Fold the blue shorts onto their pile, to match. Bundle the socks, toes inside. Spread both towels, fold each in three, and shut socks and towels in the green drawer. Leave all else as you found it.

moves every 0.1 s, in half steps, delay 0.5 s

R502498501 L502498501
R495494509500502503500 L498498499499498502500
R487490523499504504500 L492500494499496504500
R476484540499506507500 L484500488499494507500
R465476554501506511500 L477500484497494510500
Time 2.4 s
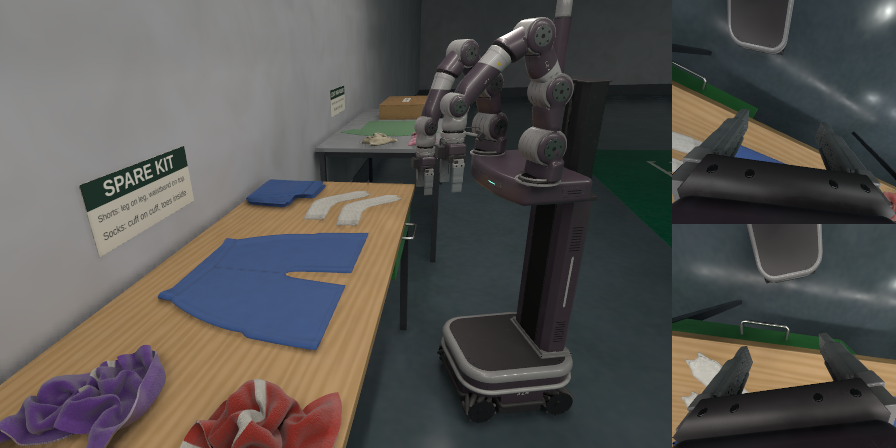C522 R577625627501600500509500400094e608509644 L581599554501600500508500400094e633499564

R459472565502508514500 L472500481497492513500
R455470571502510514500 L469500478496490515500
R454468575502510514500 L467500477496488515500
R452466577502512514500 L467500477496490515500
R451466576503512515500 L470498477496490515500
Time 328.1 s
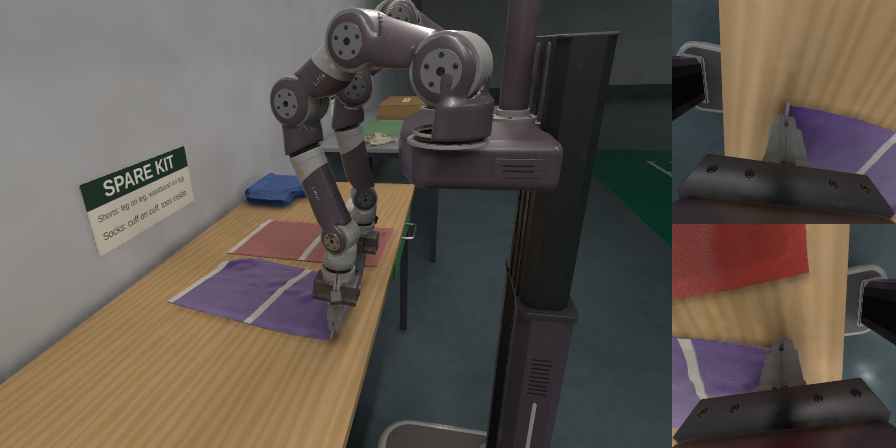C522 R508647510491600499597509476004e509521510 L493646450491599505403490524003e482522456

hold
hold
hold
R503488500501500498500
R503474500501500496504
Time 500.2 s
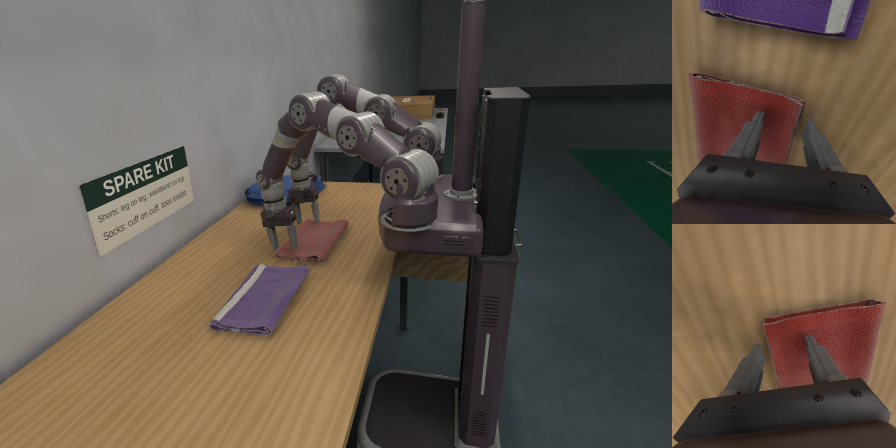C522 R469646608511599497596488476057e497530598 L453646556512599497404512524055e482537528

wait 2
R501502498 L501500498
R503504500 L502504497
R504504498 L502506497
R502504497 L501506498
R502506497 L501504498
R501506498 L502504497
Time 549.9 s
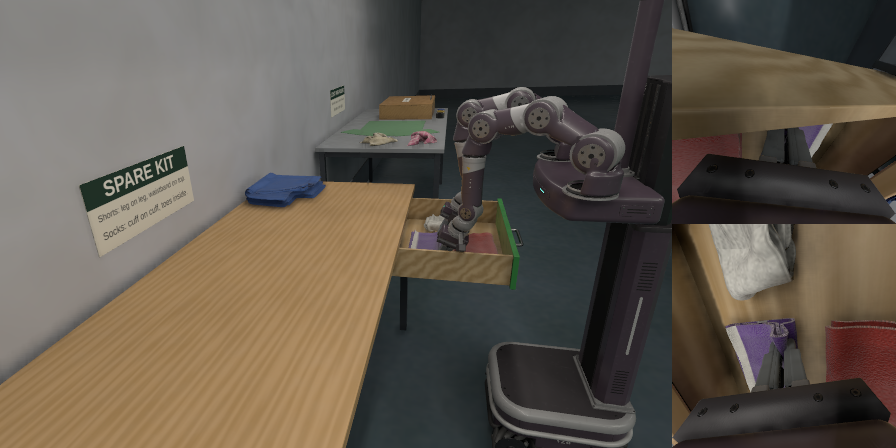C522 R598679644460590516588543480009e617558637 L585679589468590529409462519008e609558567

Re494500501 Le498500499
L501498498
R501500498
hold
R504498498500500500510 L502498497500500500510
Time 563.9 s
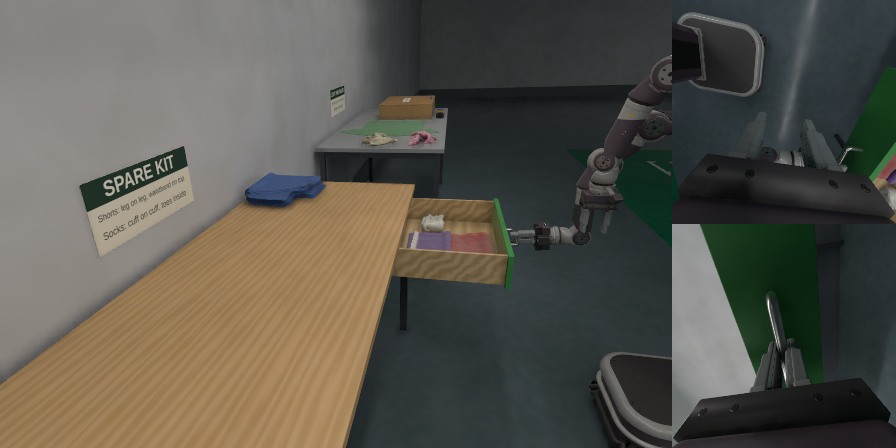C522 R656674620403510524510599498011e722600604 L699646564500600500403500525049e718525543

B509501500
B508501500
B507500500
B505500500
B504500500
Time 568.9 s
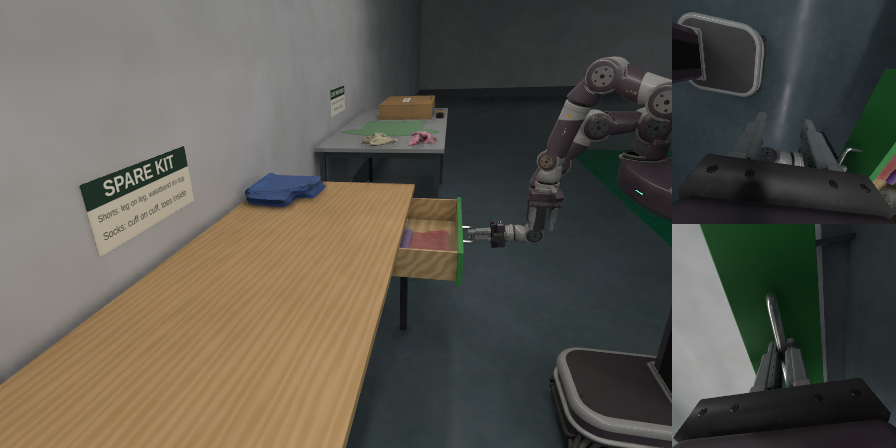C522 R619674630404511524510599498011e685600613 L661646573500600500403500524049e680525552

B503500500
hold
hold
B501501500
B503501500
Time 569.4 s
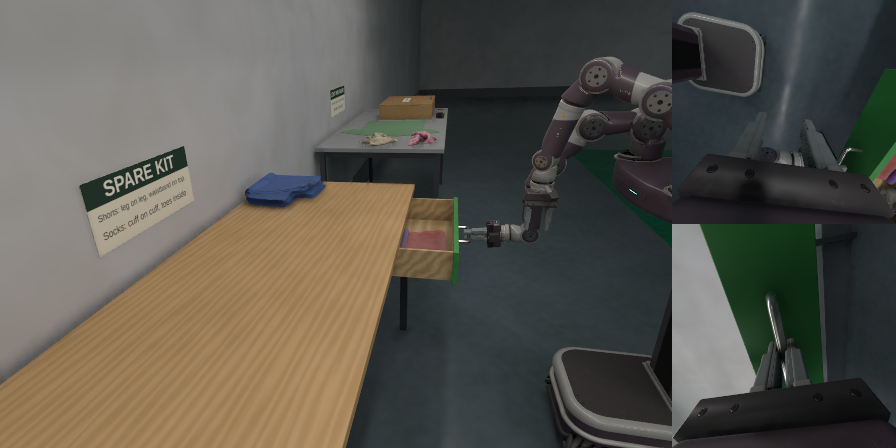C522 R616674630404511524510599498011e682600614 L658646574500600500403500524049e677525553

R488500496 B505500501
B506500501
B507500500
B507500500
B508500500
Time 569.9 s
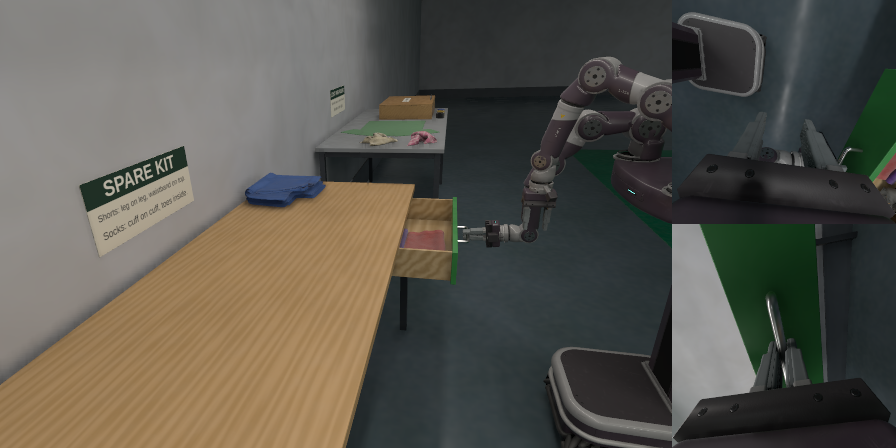C522 R615674630404511524510599498011e681600614 L658646574500600500403500524049e676525553

B509500500
B510500500
B511500500
B511500500
B511500500
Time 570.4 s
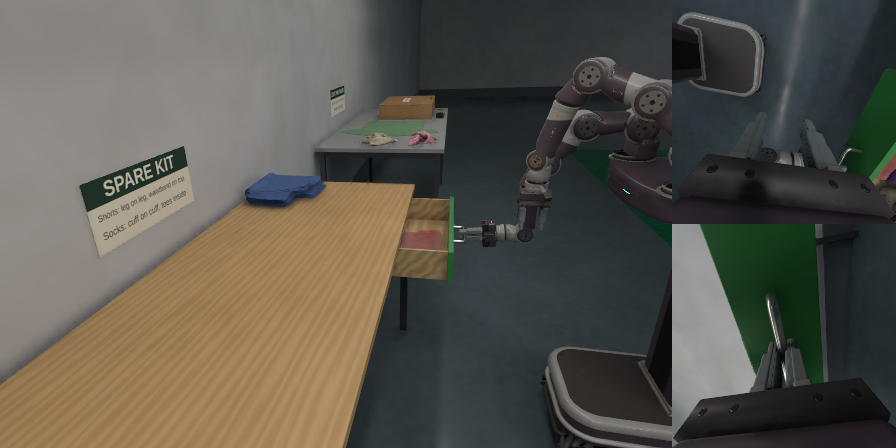C522 R611674631404511524510599498011e677600615 L654646575500600500403500524049e673525554

B510500500
B509500500
B509500501
B509500501
B508500500
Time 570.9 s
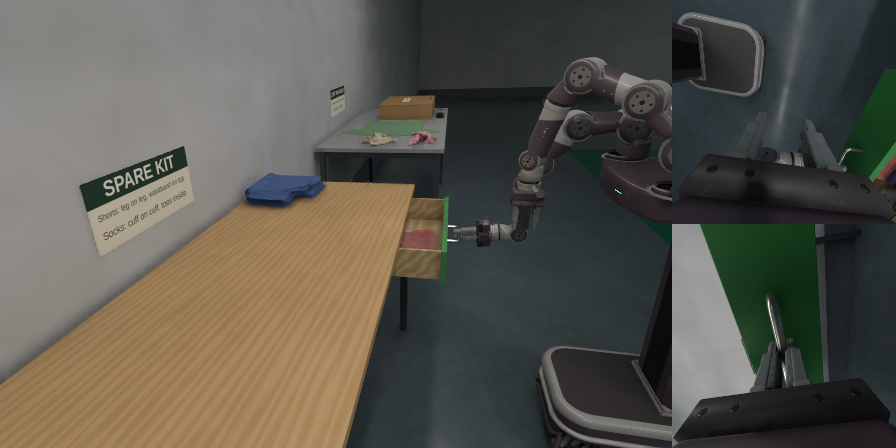C522 R606674633404511524510599498011e672600616 L648646576500600500403500524049e667525555

B506500500
B505501500
B504501500
hold
B501500500
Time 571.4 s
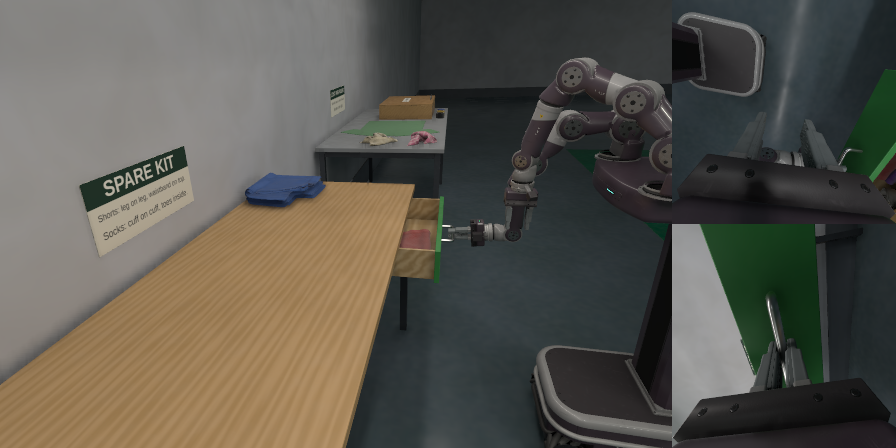C522 R601674634404511524510599498011e667600617 L644646577500600500403500524049e663525556

B501500500
B503500500
B505500500
B506500500
B508500500
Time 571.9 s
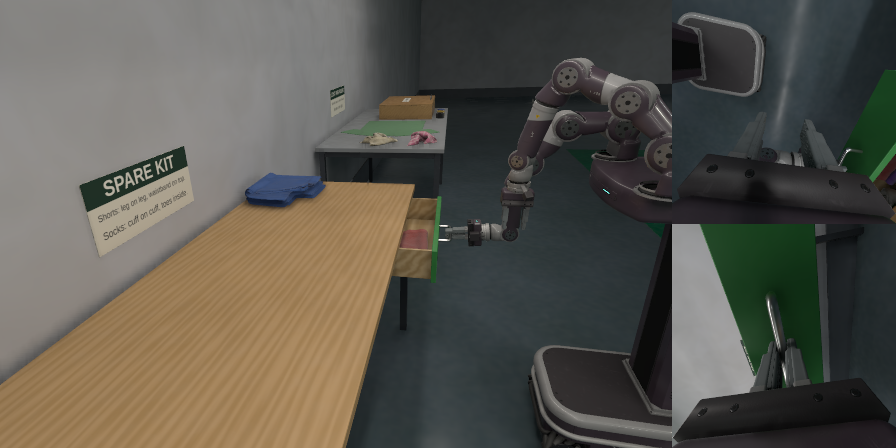C522 R599674634404510524510599498011e665600617 L642646578500600500403500524049e661525556

B509500501
B510500501
B510500500
B510500500
B509500500
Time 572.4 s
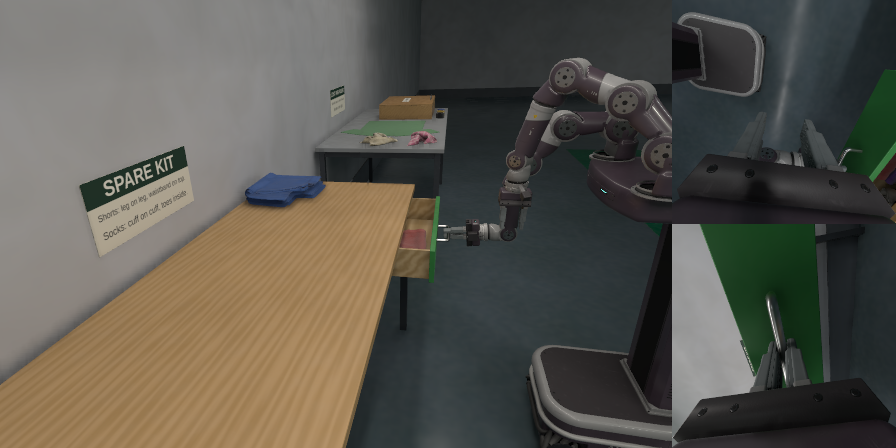C522 R597674635404510524510599498011e663600618 L639646578500600500403500524049e658525557

B508500500
B506500500
B505500500
hold
hold
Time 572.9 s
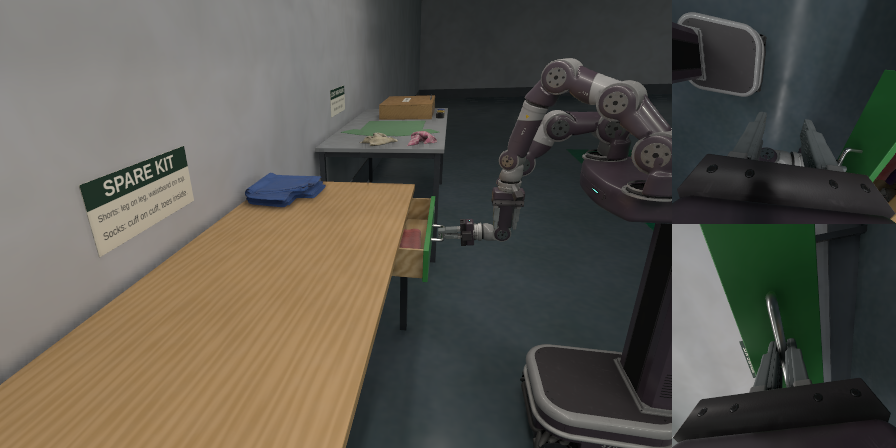C522 R592674636404511524510599498011e657600619 L634646580500600500403500524049e653525558

hold
R493498502500500500500
R486496505
R475496509
R465494513
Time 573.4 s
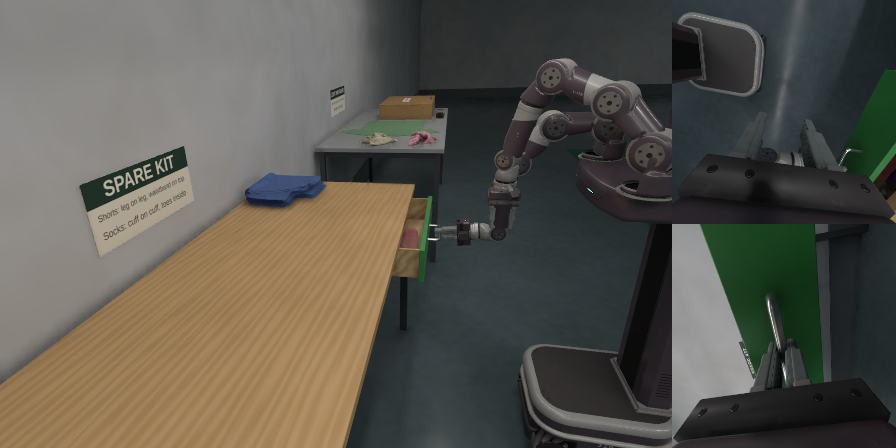C522 R590674637404510524510599498011e655600620 L632646580500600500403500524049e651525559

R460494515
R458494515
R458494515
R458494515
R460494515
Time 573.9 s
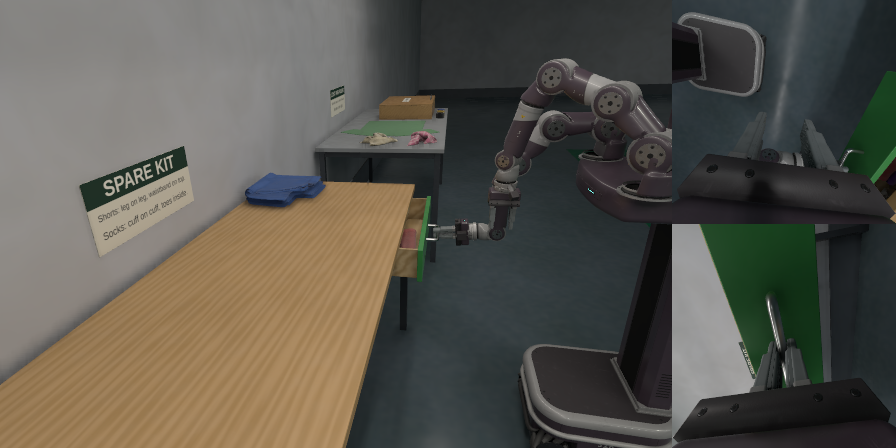C522 R587674638404511524511599497011e655600620 L632646580500600500403500524049e651525559

R460494515
R463494514
R467494513
R473494512
R476494511
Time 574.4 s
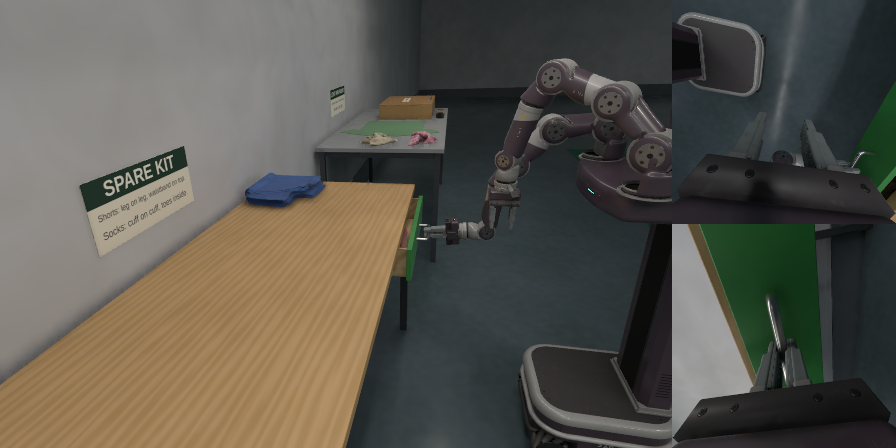C522 R578674640404511524511599497011e654602621 L632646580500600500403500524049e651525559

hold
hold
hold
R491494508
R488494509
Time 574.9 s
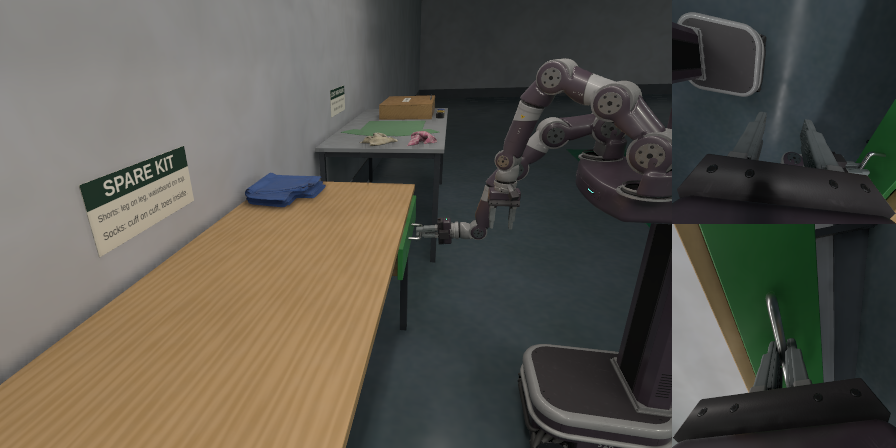C522 R571674642404511524511599497011e654605621 L632646580500600500403500524049e651525559

R485494509
R484494510
R485494509
R485494509
R485494509
R485494509
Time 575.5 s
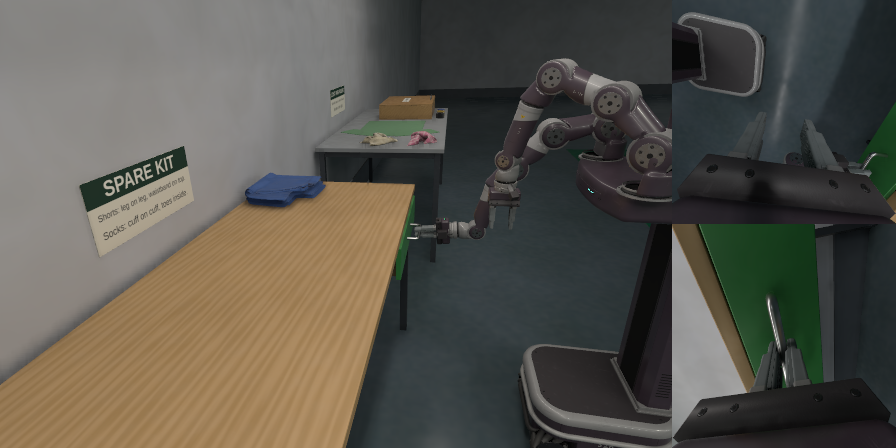C522 R570674642404511524511599497011e654605621 L632646580500600500403500524049e651525559

R485494509
R485494509
R485494509
R485494509
R485494509
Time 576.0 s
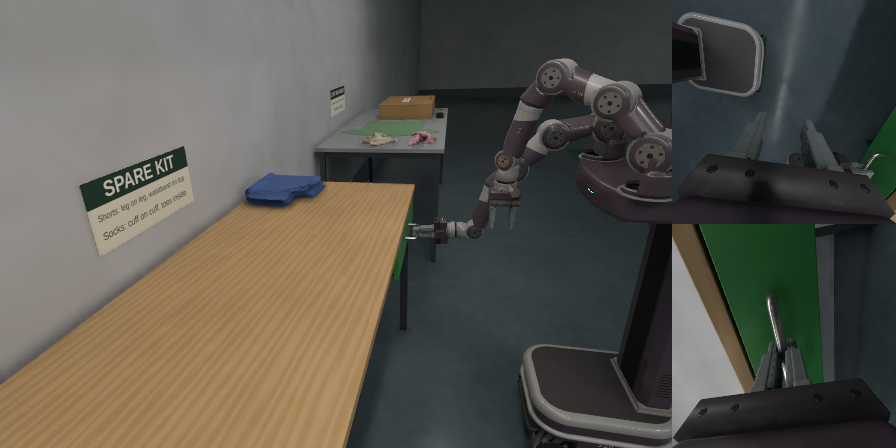C522 R568674642404511524511599497011e654606621 L632646580500600500403500524049e651525559

R485494509
R485494509
R485494509
R483494509
R481494511
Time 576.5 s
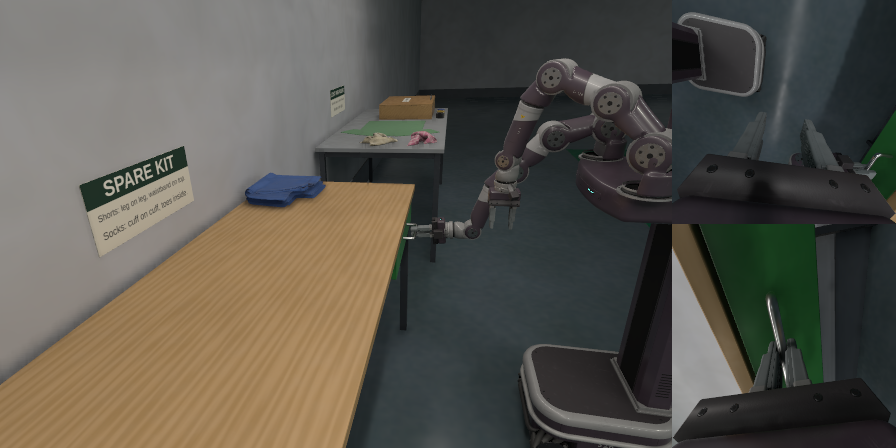C522 R567674643404511524511599497011e654607621 L632646580500600500403500524049e651525559

R479494511
R499502502500500500500
hold
hold
hold
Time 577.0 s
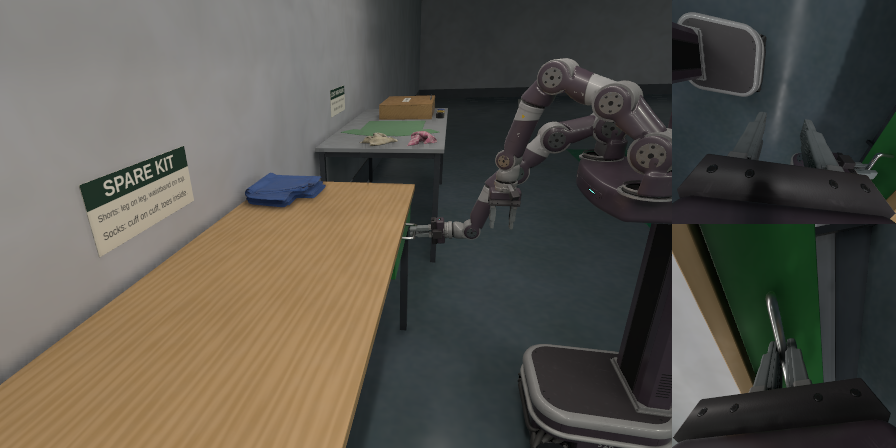C522 R566674643404511524511599497011e655608620 L632646580500600500403500524049e651525559

R497502500
hold
R500500500500500500500
hold
hold
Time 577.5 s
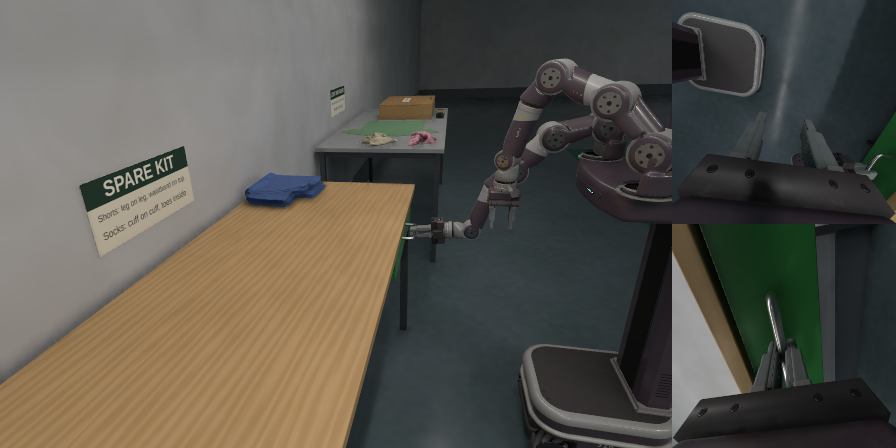C522 R566674643403511524510599498011e654608620 L632646580500600500403500524049e651525559

hold
R501498498
hold
hold
hold
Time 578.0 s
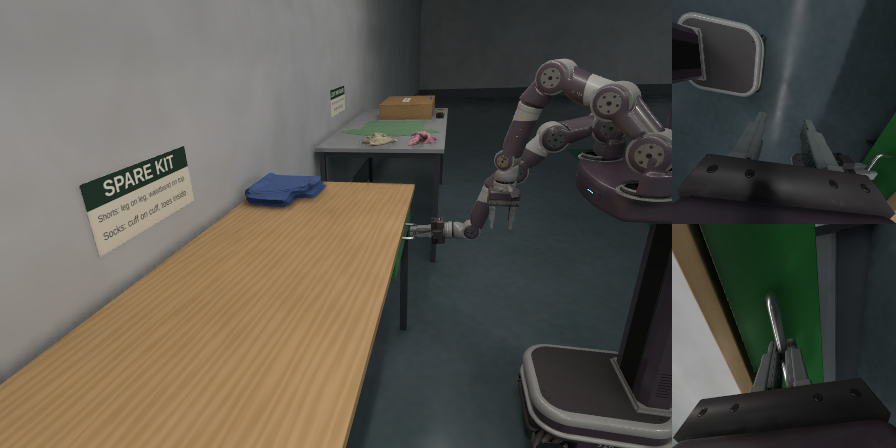C522 R566674643403510524510599498011e654608620 L632646580500600500403500524049e651525559

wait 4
R501496498500500500533
hold
R501496498
hold
hold
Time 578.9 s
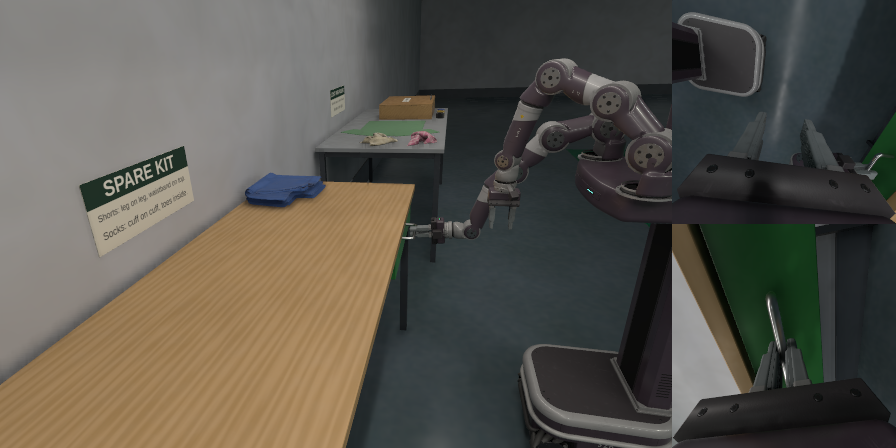C522 R566674643403511524510599498011e654607620 L632646580500600500403500524049e651525559

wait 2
R508500499
R515502497501500498505
R526500493
R536496490500502500500
R541494489500502500500
R541492489501502498500
R539492490500500497500
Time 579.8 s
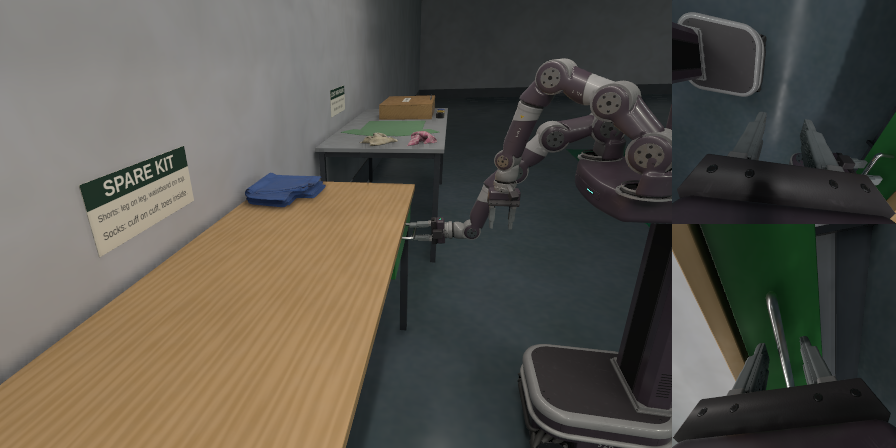C522 R567674643404511524511599497044e654607621 L632646580500600500403500524049e651525559

R536492490500500497500
R530494491500500497500
R523494493
hold
hold
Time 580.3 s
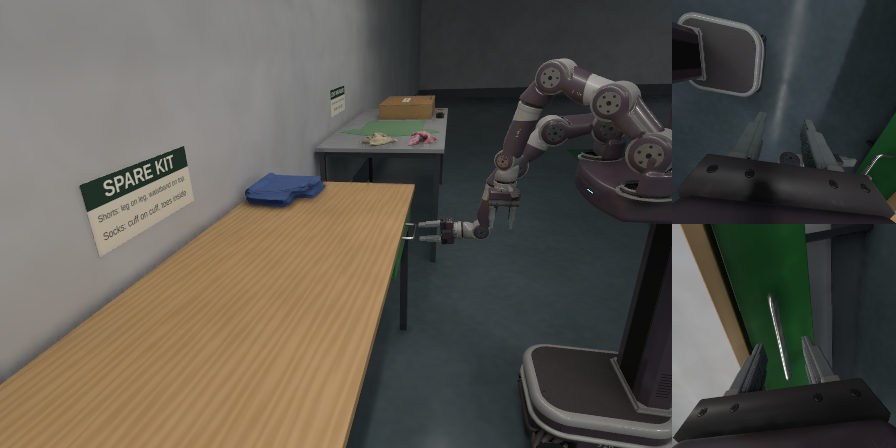C522 R577673640404512525512599498049e654600620 L632646580500600500403500524049e651525559

hold
hold
B496500500
B484500500
R504496498 B468500500
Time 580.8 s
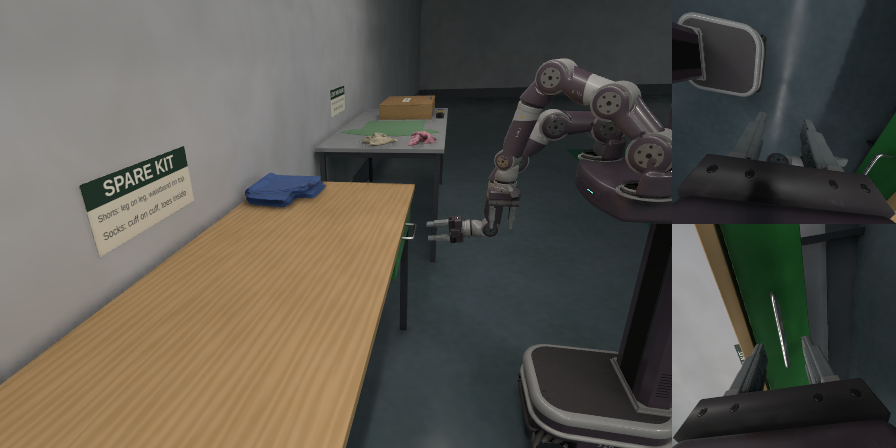C522 R583672639404514525514599497049e654597621 L632646580500600500403500524049e651525559

B455500501
B449500501
B450500501
B459500500
B473500500
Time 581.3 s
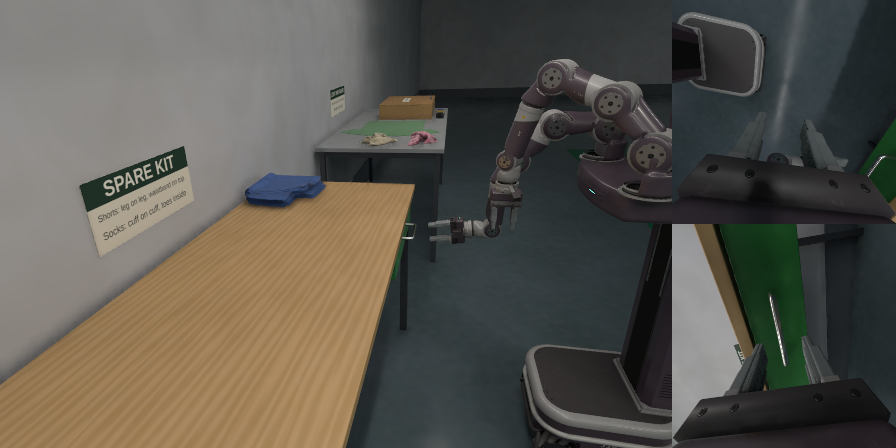C522 R588673638404515525514599497049e660597619 L637646579501600500403501524049e658525557

hold
hold
B500500500
hold
hold
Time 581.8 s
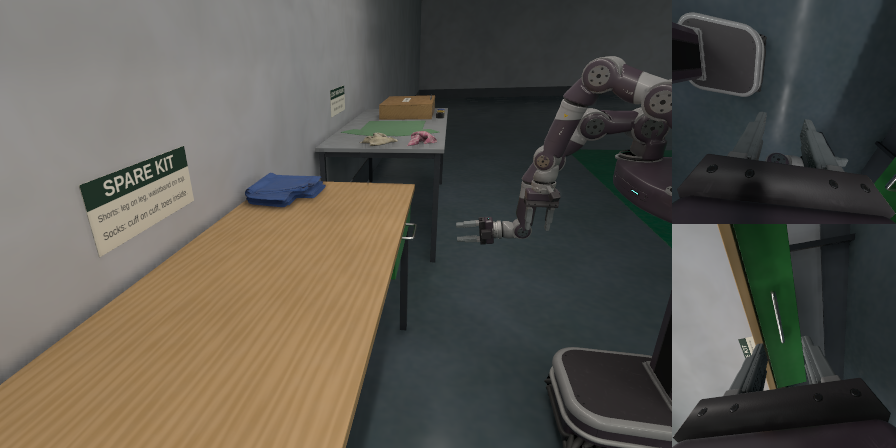C522 R612672631404514525514599498049e682598613 L662645572500600500403500524049e680525552

hold
hold
hold
hold
hold
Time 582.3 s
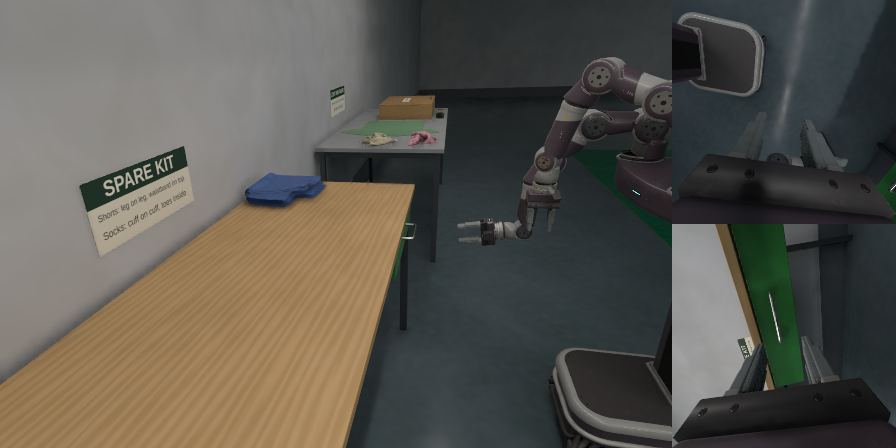C522 R612672631404514525514599498049e683597613 L661646572500600500403500524049e681525551

hold
hold
hold
hold
hold
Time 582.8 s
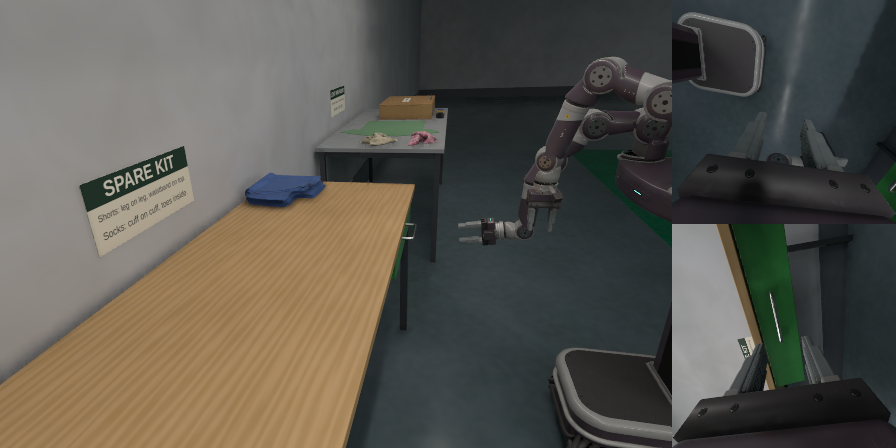C522 R612672631404514525514599497049e683598613 L661646572500600500403500524049e681525551

hold
hold
hold
hold
hold
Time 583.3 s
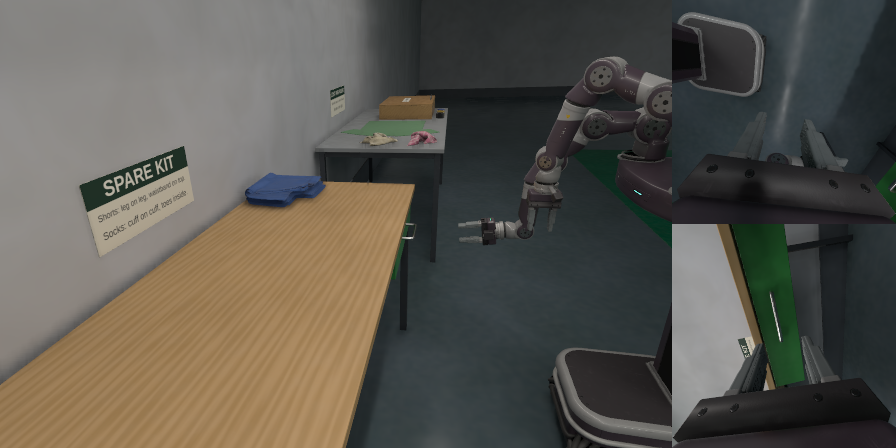C522 R612672631404514525514599497049e683598613 L661646572500600500403500524049e681525551

done
